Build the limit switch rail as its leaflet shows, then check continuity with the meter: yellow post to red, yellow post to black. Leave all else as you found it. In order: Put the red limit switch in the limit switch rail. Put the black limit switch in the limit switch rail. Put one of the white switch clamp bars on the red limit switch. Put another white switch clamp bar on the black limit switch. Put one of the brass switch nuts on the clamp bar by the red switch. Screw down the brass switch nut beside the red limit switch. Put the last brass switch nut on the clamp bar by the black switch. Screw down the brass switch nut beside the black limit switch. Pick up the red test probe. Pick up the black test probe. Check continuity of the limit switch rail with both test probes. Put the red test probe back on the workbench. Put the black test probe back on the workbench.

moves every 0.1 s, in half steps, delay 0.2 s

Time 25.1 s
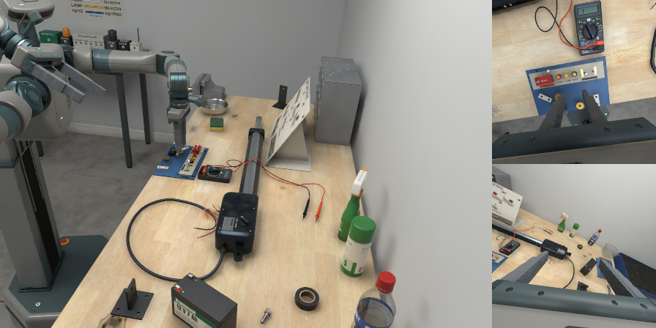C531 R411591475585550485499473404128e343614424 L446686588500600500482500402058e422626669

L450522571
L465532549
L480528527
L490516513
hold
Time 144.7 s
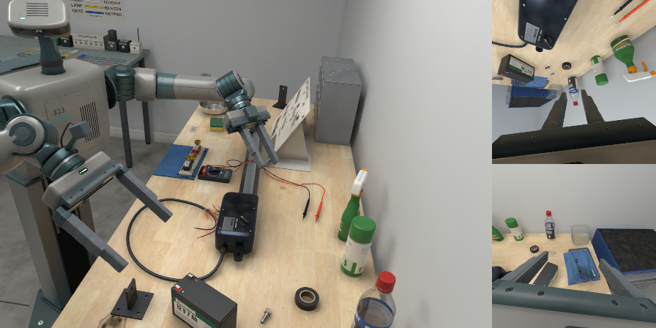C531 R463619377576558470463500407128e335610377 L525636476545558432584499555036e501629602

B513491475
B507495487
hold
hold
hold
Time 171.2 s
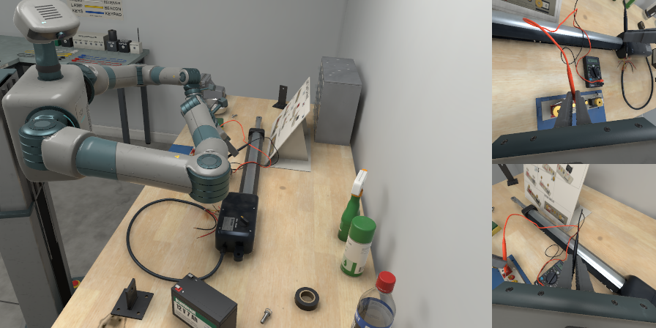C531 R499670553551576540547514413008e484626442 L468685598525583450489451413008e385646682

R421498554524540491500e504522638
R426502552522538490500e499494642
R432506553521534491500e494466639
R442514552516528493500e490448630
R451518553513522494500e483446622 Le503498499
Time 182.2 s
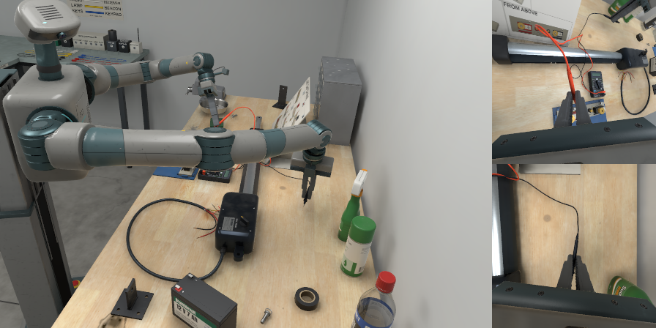C531 R564691517506598520596500471008e486617460 L481671610526584451490452413008e392642681

R499550497
R498534499
R497524498
hold
hold
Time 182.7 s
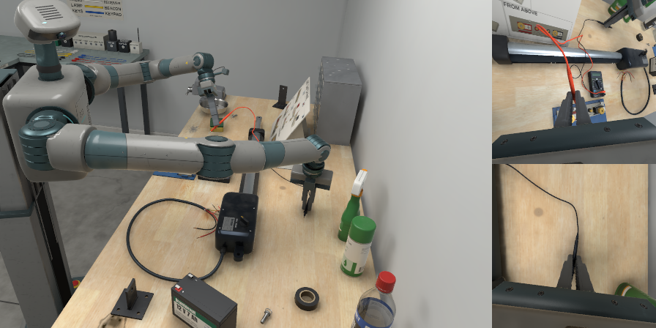C531 R566703516506598520596500470008e486624463 L481671610526584451490452413008e392642681

hold
L501498498
hold
hold
R497498498500500500500
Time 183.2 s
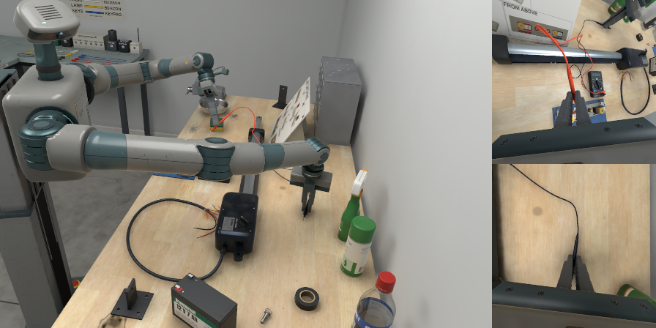C531 R566704517507598520596500470008e486625463 L481671610526583451490452413008e392642681

hold
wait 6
R497498498500500500516
hold
hold
hold
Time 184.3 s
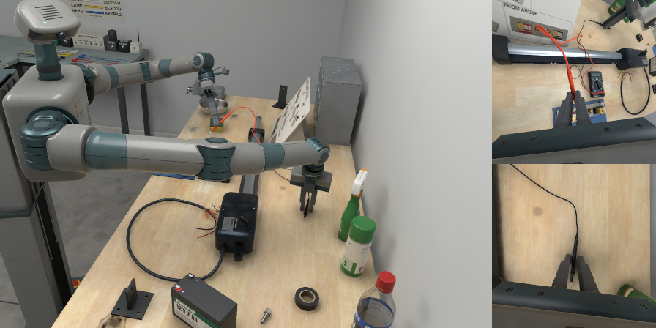C531 R566704517507598520596500470024e486625463 L481671610526583451490452413008e393642681

R495492497
R493472496
R492450498
R490430497
R482422499499500502500
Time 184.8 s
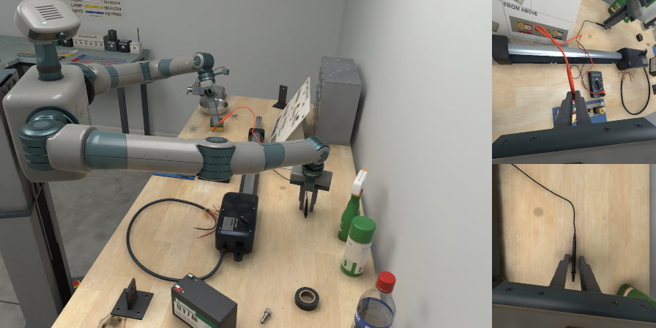C531 R565702517507598520596500471024e486624462 L481671610526583451490452413008e393642681

R468416500
R449412505
R429408508
R415408507501500498500
R416408502504504498500
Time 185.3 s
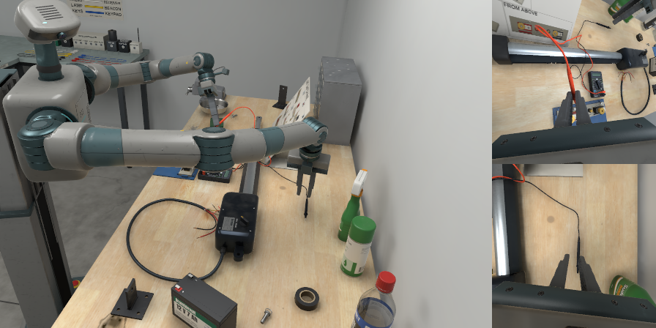C531 R561688517506598520596500470024e486614456 L481671610526583451490452413008e393642681

R427410495506508494500
R446414485509516492500
R464418475513522489503
R483420465518530485500e466456418
R495420456520534481500
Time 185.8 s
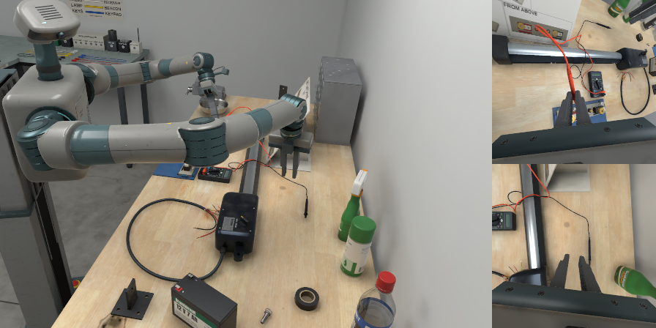C531 R547670518511597521594497467024e482601440 L481671610526583451490452413008e393642681

R504420449522536478500
R509422445523536476500
R509422440525538477500
R508422438525538477500
R507420435525538477500
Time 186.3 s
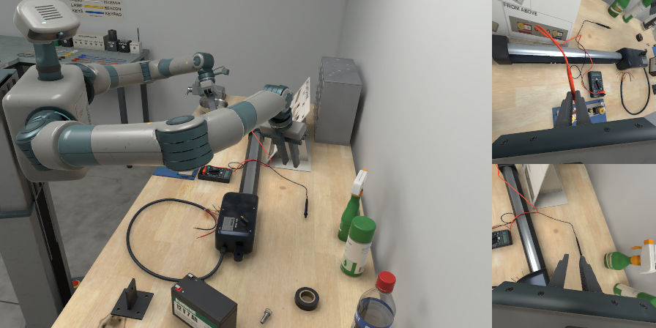C531 R546652508532590530581490443027e473592422 L481671610526583451490452413008e393642681

R504420433525536477500
R504420429527536476500
R502420425527536476500e445498427
R502420420527536476500e442502428
R500418419527536476500e444504433
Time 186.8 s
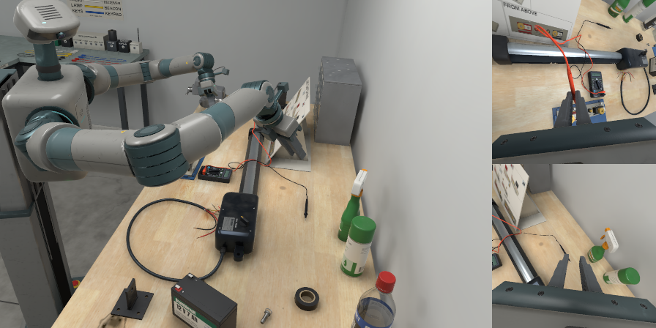C531 R548637495554577533562490422027e463590405 L481671610526583451490452413008e393642681

R500420419527536476500e446510437
R499424426526532478500
R499446446518522485500
hold
hold
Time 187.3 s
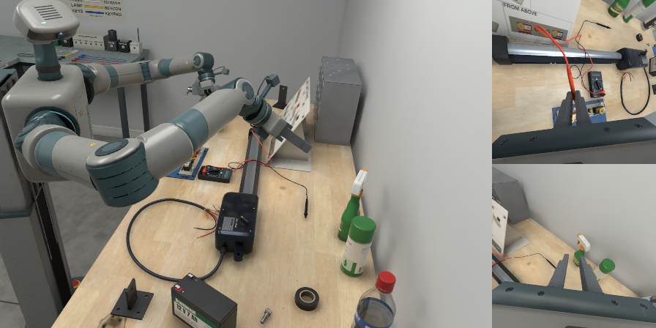C531 R548621479574560531540499408027e451591390 L481671610526584451490452413008e393642681

hold
R497498501
hold
hold
hold
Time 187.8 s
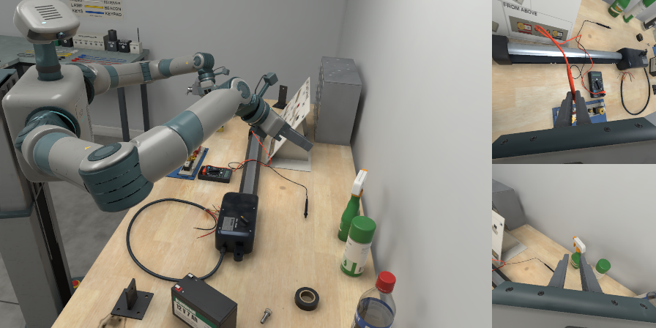C531 R548619477576558530537500407027e448592388 L482671610525584451490452413008e393642681

R496498500
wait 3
B500500499
B500501494
B500502484
B500503473
B500505462
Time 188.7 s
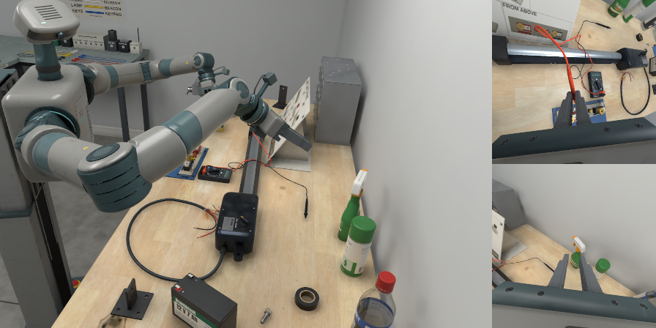C531 R548619476576558529536500407027e448592387 L482671609525583451489452413008e394642680

B499506452
B499507443
B500508435
B500509428
B500509423
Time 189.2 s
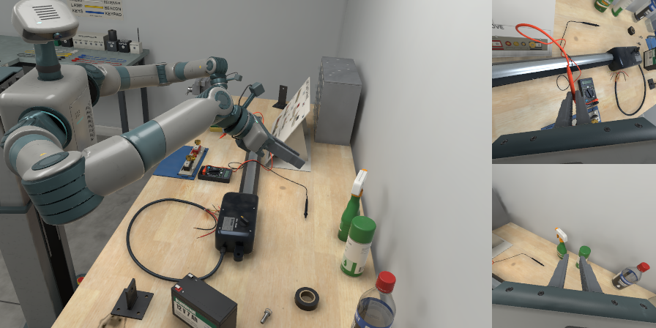C531 R539619450579558518522500402027e427592377 L493671592518583448477452415008e416642675

B499510420
B500510417
B500510416
B500510417
B499510420
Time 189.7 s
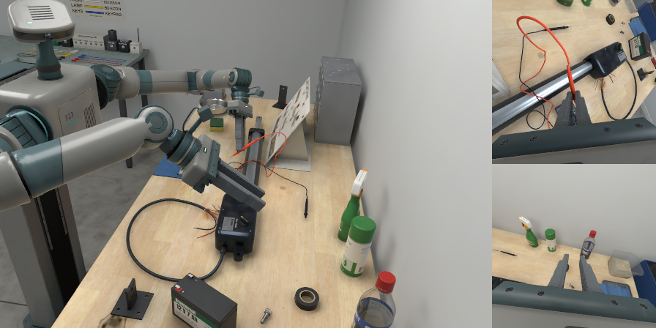C531 R512619406581558496495500400027e384592366 L506671554503584445454452425008e455642656

R497498501 B499509424
B500509430
B500508437
B500507445
B499505454
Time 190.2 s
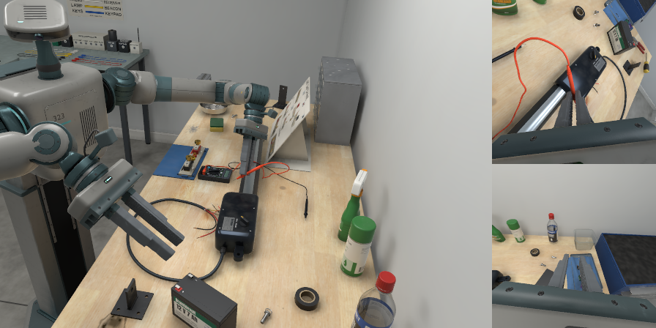C531 R472619370577558473467500406027e339592368 L509671514487584447435452441008e488642626

B500504464
B500503475
B500502486
hold
hold
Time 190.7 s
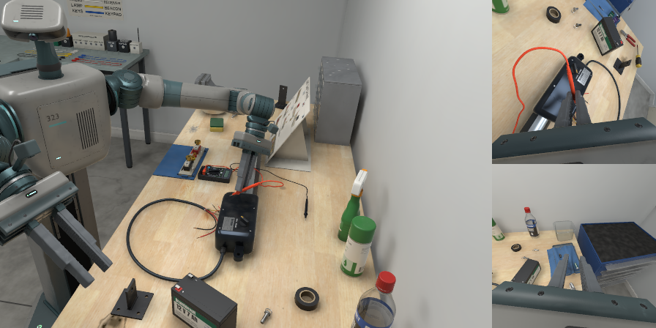C531 R448619356572558462454500411027e315592374 L506671493480584449427452451008e502642606

hold
hold
L508496507503486506500
L519494511505474515500
L528494516509464521500
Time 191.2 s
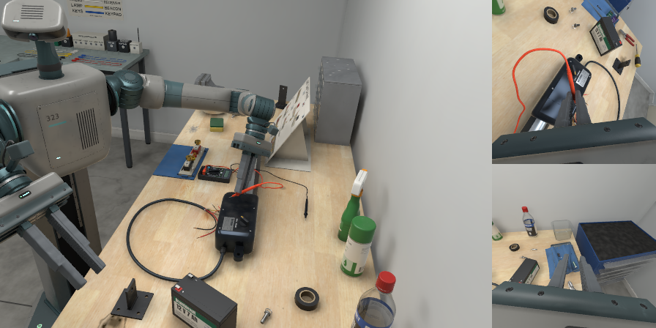C531 R446619355571558461452500412027e314592375 L506671491479584449426452452008e503642605

L531494518509460524500
L533494519509458524500
L531494518509458524500
L531492518509458524500
L531492518509458524500
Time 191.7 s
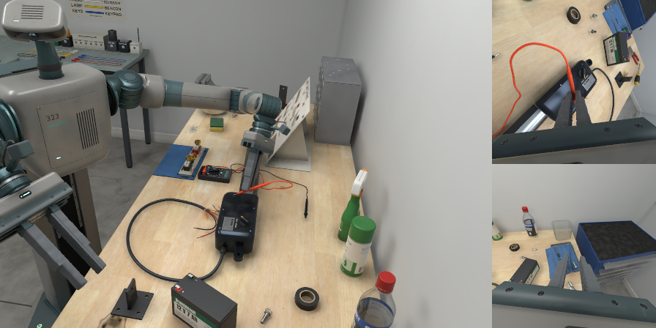C531 R446619355571558461452500412027e314592375 L512670494480584449449446433008e503641607

L531492518509458524500
L531494518509458524500
L531494518509460524500
L531494518510460522500
L531492518510458522500
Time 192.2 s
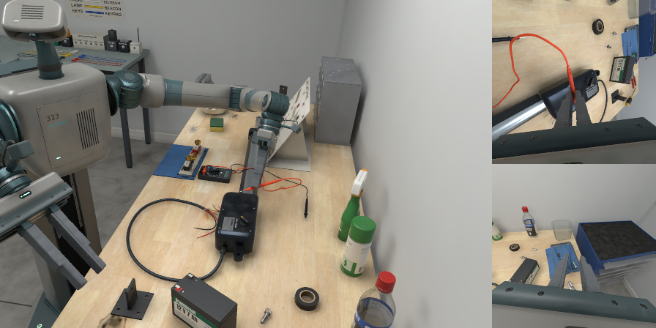C531 R446619355571558461452500412027e314592375 L517669497480583449478445420008e502639608

L531492518510458522500
L530494520509458524500
L530494520509458524500
L531494518509458524500
L531494518509458524500
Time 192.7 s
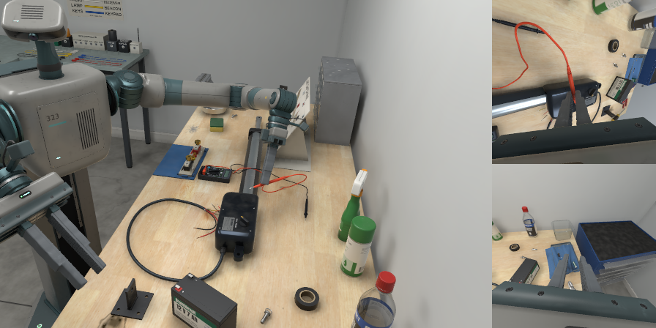C531 R446619355571558461452500412027e314592375 L524668501481584449511450414008e502638609

L529494517509460524500
L529494517509460524500
L529492517509458524500
L531492518509458524500
L531492518510458522500
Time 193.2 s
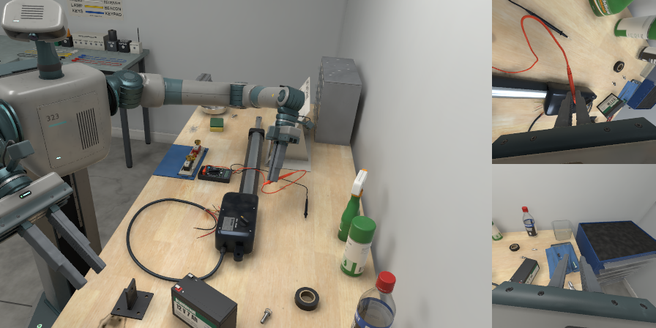C531 R446619355571558461452500412027e314592375 L531668504481584449543461419008e502636609

L531494518510458522500
L531494518510458522500
L531494518509458524500e505488491
L531494518509458524500
L531494518509460524500
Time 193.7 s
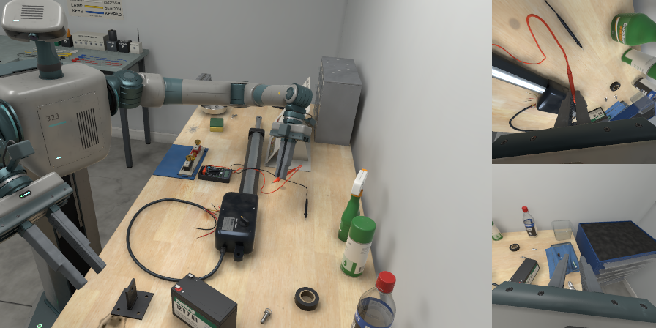C531 R446619355571558461452500412027e314592375 L538667508482585450573477436008e503635608

L535498515509462521500
L541506512508466518500
L553518508507472516500
L564530502505478512500
L576544495504484509500
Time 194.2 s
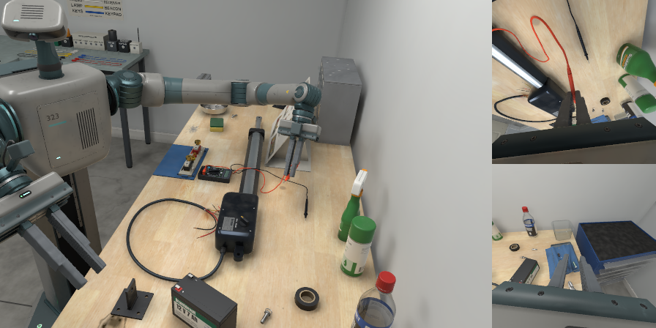C531 R446619355571558461452500412027e314592375 L546667511482585450590494457008e504633607

L587556493502490504500
L592564488
L590568487
L576570488
L558570492
